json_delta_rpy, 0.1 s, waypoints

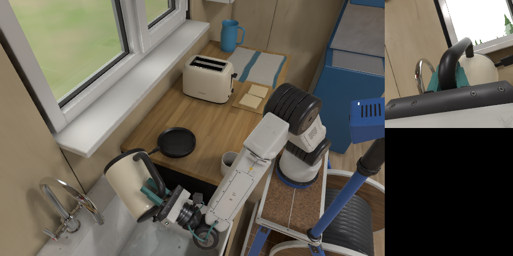R 678 456 242, 89 -7 45, -3 -100 -10, 24. Camera 385 789 900, 29 -65 -70, -92 -40 0

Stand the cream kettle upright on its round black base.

{"arm": {"position": {"x": 0.2, "y": -0.3, "z": 2.0}, "rotation": {"roll": -0.4, "pitch": -0.5, "yaw": -0.1}, "grip": 0.00}}
